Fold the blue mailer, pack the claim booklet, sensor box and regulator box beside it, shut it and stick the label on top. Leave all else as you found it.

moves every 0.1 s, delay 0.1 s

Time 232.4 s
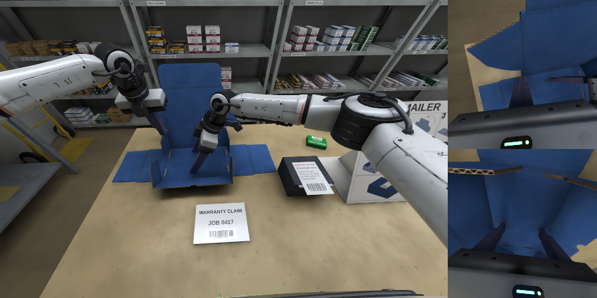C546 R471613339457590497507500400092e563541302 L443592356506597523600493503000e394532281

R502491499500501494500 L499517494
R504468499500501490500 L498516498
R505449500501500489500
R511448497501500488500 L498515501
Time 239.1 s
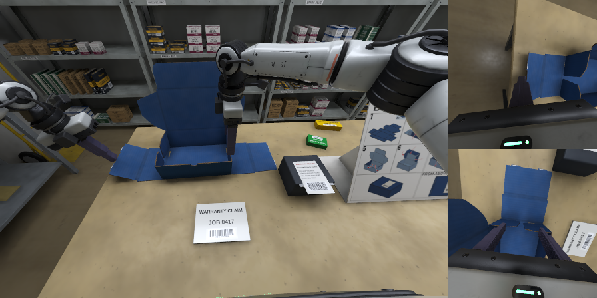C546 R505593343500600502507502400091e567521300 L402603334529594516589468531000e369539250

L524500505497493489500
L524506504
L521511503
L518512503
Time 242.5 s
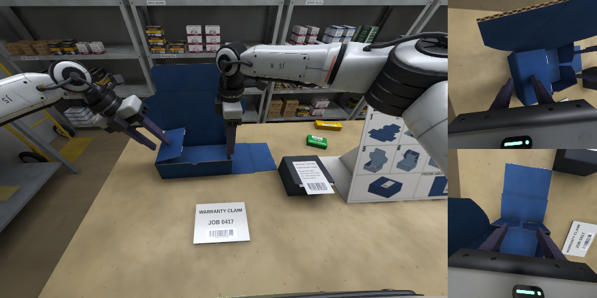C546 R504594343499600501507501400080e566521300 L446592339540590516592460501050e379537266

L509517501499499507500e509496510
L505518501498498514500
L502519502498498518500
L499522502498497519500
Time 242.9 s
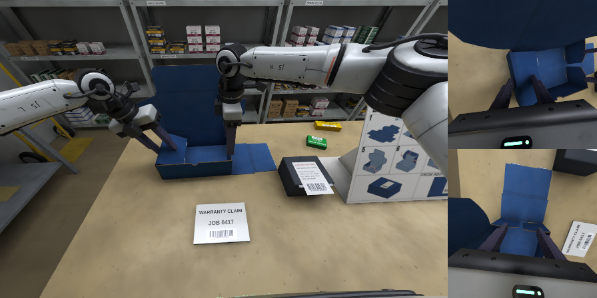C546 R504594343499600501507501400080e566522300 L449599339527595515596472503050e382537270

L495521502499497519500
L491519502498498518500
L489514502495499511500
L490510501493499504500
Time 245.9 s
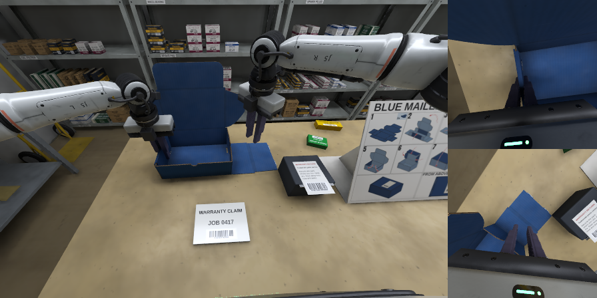C546 R528589345502600506565503424014e586519295 L445608339499600507600500508008e394534280

R542514505502466497500
R538517505502466497500
R533522504502466497500
R523531503503466497500
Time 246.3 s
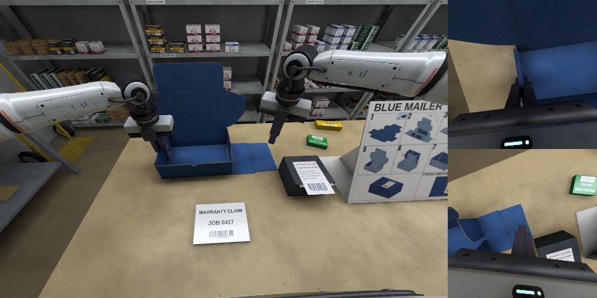C546 R546596347501599511594503466000e600523289 L445608339499600507600500508008e394535280

R514537502502469498500
R506534501501481498500
R501525501501493499500
R495516500
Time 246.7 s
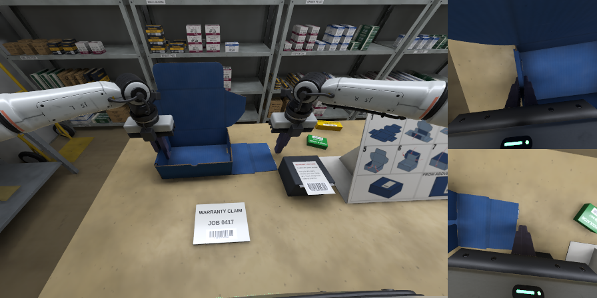C546 R553610347499599513600500507000e606531286 L445608339499600507600500508008e394535280

R493509499
R492503500
R489503499
R491499499499501502500
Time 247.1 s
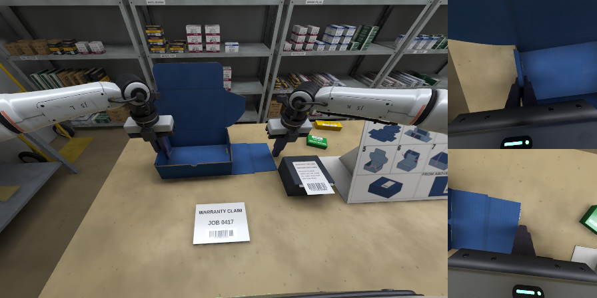C546 R551614348499599514600499508000e605532287 L445608339499600507600500508008e394535280

R493495500499502504500
R494489500500503507500
R493486500499506510500
R492484500498509515500e513498490
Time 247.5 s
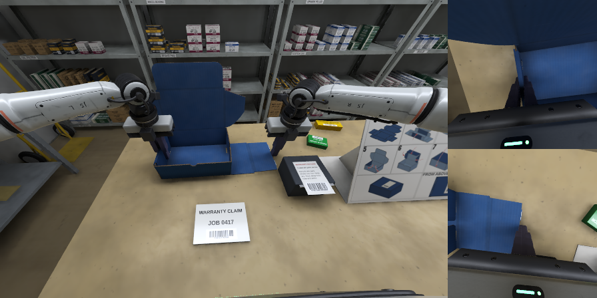C546 R550612347496599514600503505000e606532287 L444608339499600507600500508008e394535280

R490484500497511518500
R487483499495513520500
R485485499494514521500
R482488499493513520500
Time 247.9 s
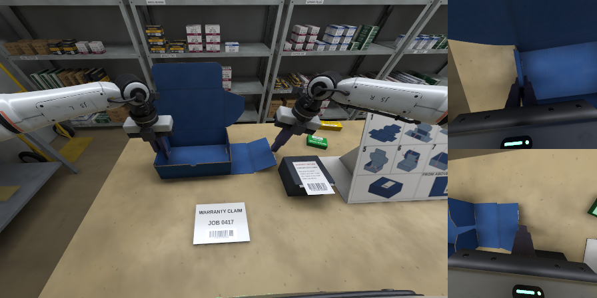C546 R548605347476596511596526489000e612533282 L444608339499600507600501508008e394535280

R480492499493512517500
R476499498495507510500
R477504498
R479509499
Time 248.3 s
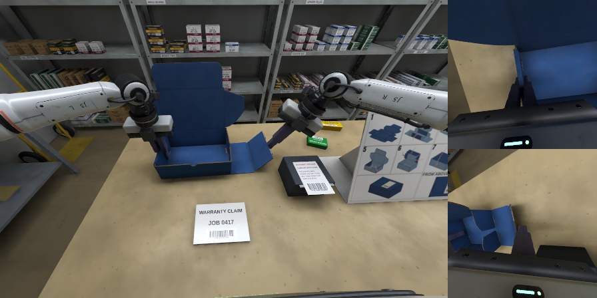C546 R541602347457590509585544472000e614536280 L444608339499600507600501508008e394535280

R483511499501500501500
R486499499502496500500
R485483499504492499500
R476472498505489500500
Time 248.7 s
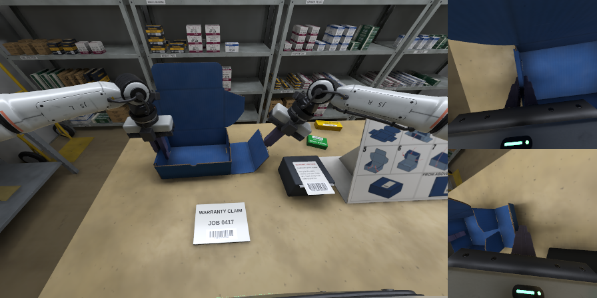C546 R534604346456589509586545474000e611537282 L444608339499600507600501508008e394535280

R468471497506487500500e486485510
R464474496507487499500 Le502497501
R461477496507487497500
R458483496506486497500
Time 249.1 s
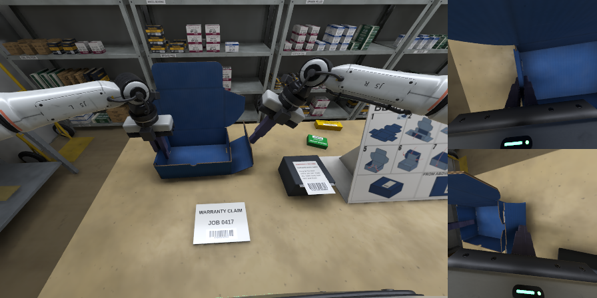C546 R523592345456589510589544493000e606530286 L444607339499600507600501507008e394533280

R459489497506486497500
R474496497504491498500
R491499498
hold
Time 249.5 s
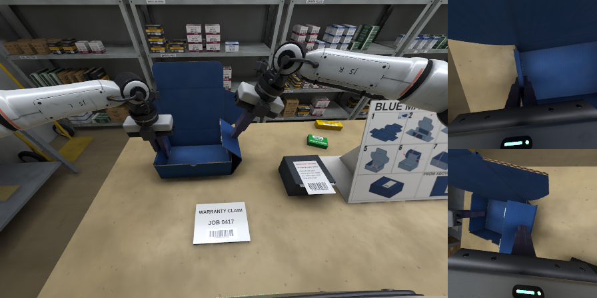C546 R508586344459591510591540512000e595527292 L445607339499600507600500507008e394533280

R500501500
hold
hold
R500501500500500500540
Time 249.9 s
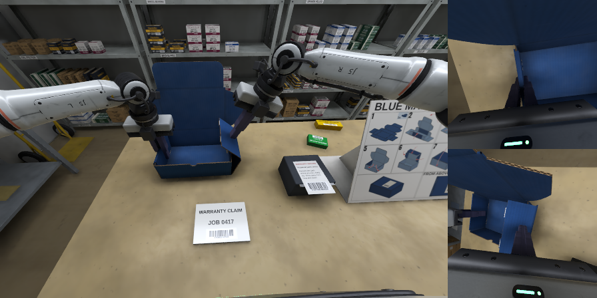C546 R507586344458590510591540513000e595527292 L445607339499600507600500507009e394533280

R500501500500500500540
R500501500500500500540
R500501500500500500540
R500501500500500499523
hold
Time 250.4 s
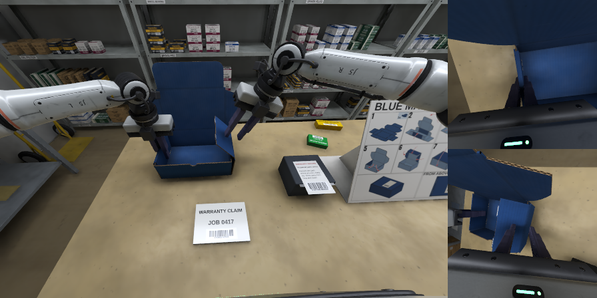C546 R507586344458590510591540513046e595527292 L445607339499600507600500507009e394533280

R498503500
R495509498499501500500
R492514496
R490516497
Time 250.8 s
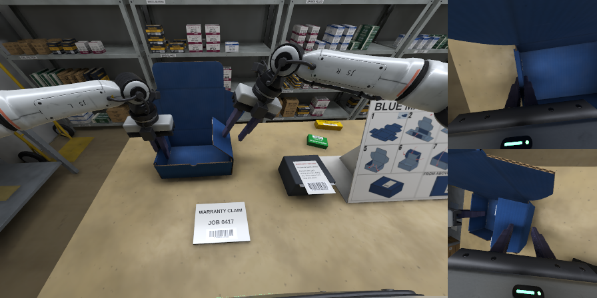C546 R506587344459591510591540512050e595527293 L445607339499600507600500507009e394533280

R490517498500500500500
R490516498
R490516497500500497500
R492516498500501489500
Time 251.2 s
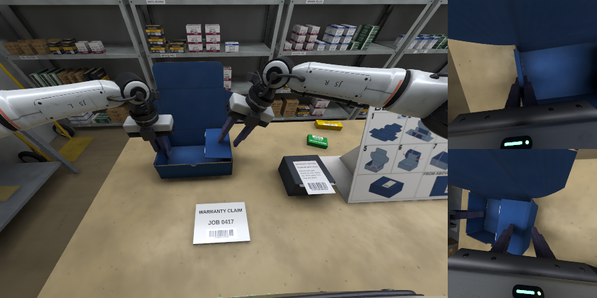C546 R502593343458590510591541511050e592530294 L445607339499600507600500507008e394533280

R496517500501502484500
R500519502502503482500e464486510
R504521502501503481500
R507520502501503481500
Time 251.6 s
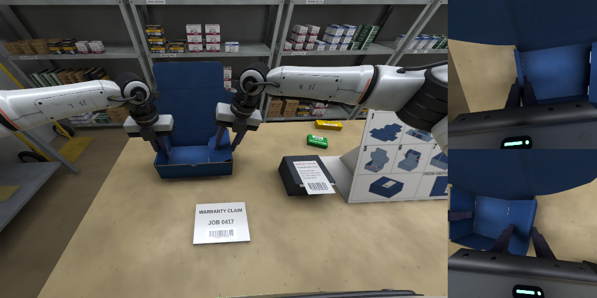C546 R500600342477597512597522509050e581527298 L445607339499600507600500507008e394533280

R509517502500502484500
R510511502496501490500
R509507501494500496500
R505504501
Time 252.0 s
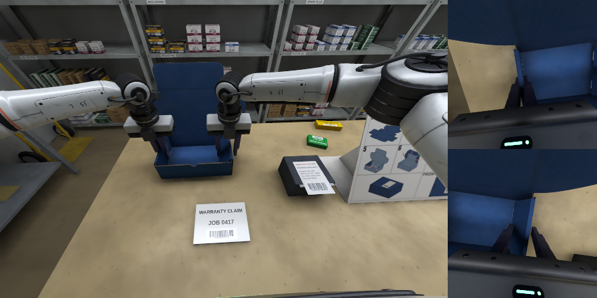C546 R503607343499599510600500506050e568526300 L445608339499600507600500507008e394533280

hold
R500501500500500500500
hold
R500501500500500500460
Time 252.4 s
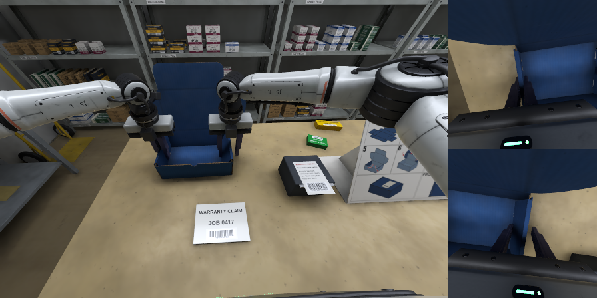C546 R504608343500600507600500506050e568527301 L445608339499600507600500507008e394533280

R500501500500500500460
R500501501500500500460
R500500501500500500460
R501500501500500500474
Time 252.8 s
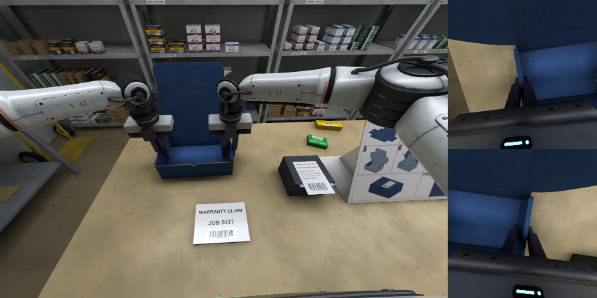C546 R504608343499600507600500507019e568527300 L445608339499600507600500507008e394533280

hold
R499500500
hold
R498500500
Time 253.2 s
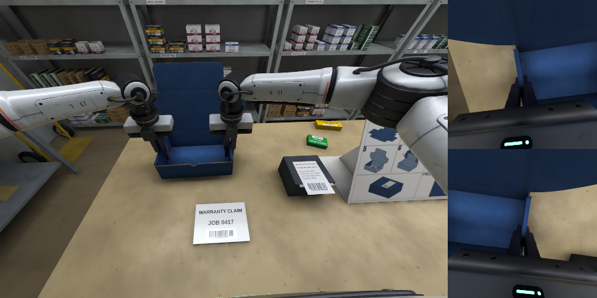C546 R505608343499600507600500507009e569527300 L445608339499600507600500507008e394533280

hold
hold
L500500500
hold
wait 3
